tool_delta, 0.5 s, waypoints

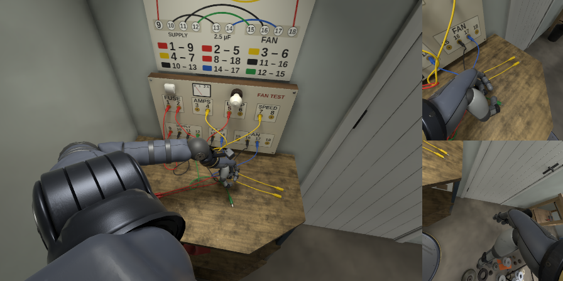R 361 568 -24, -7 99 -13, 68 14 72, 96, tips 15 -12 123, 21 106 124, 4 106 125, -13 107 122, -28 104 102. L 82 625 377, 27 84 -47, -57 -26 -78, 7, tips 18 -31 107, 18 -62 108, 6 -43 74, -10 -40 66, -21 -39 60. Base. Head 49 46. Camera 728, 0 72 70, 100 0 0

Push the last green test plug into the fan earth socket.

R500500500t500500500r500500500 L468498520487488565501t500500500i500500500m500500500r500500500l500500501 E499500
